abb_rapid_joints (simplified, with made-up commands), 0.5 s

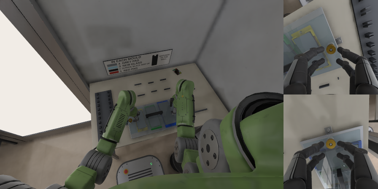R joints 23 -21 47 73 138 122 -51, 405 -335 51, -1 0 -100, -97 24 1, 33, tips 18 -24 147, 18 25 147, -18 24 146, -18 -24 147. L joints -34 -5 35 70 138 123 56, 418 -29 52, 0 0 -100, 42 91 0, 33, tips 18 24 147, 18 -25 147, -18 -24 146, -18 24 147. Torso joints 829. Base. Head -15 58. Camera 99 -19 835, 51 -14 -85, -26 -97 0
T_ROB_R: MoveAbsJ [23.0,-21.1,46.7,72.5,138.1,121.9,-51.2], v10, fine, tool0;
T_ROB_R: g_MoveTo 33.3;
T_ROB_R: Set_thumb [18.2,-24.4,146.9];
T_ROB_R: Set_index [18.4,24.9,146.7];
T_ROB_R: Set_middle [-18.4,24.3,146.3];
T_ROB_R: Set_ring [-18.4,-24.2,146.7];
T_ROB_L: MoveAbsJ [-33.8,-5.5,34.7,69.7,137.7,122.6,56.2], v10, fine, tool0;
T_ROB_L: g_MoveTo 32.9;
T_ROB_L: Set_thumb [18.5,24.3,146.6];
T_ROB_L: Set_index [18.4,-24.6,146.6];
T_ROB_L: Set_middle [-18.4,-24.0,146.5];
T_ROB_L: Set_ring [-18.4,23.8,146.8];
Set_torso [828.9];
Set_base [0.0,0.0,0.0];
Set_head [-14.9,57.9];

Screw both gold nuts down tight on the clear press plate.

T_ROB_R: MoveAbsJ [25.1,-28.0,55.2,68.8,139.7,118.4,-119.7], v80, fine, tool0;
T_ROB_R: g_MoveTo 33.9;
T_ROB_R: Set_thumb [18.2,-24.5,146.9];
T_ROB_R: Set_index [18.4,25.4,146.6];
T_ROB_R: Set_middle [-18.4,24.4,146.2];
T_ROB_R: Set_ring [-18.4,-23.9,146.4];
T_ROB_L: MoveAbsJ [-31.7,-5.2,28.3,77.9,135.7,125.9,120.2], v80, fine, tool0;
T_ROB_L: g_MoveTo 33.5;
T_ROB_L: Set_thumb [18.5,24.0,146.7];
T_ROB_L: Set_index [18.4,-25.0,146.6];
T_ROB_L: Set_middle [-18.4,-24.4,146.6];
T_ROB_L: Set_ring [-18.4,23.5,146.7];
Set_base [0.1,-0.1,0.0];
